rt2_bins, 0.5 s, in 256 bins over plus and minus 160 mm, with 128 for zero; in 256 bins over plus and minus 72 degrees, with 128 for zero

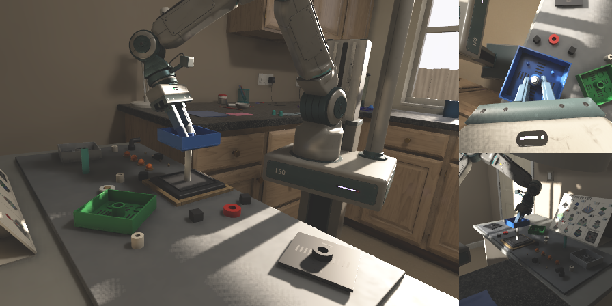R 444 -208 151, -10 50 -86, 98 18 -1, 23. Camera 965 258 295, -81 -53 -26, -56 83 7

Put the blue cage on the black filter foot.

0 128 128 66 128 128 128 224
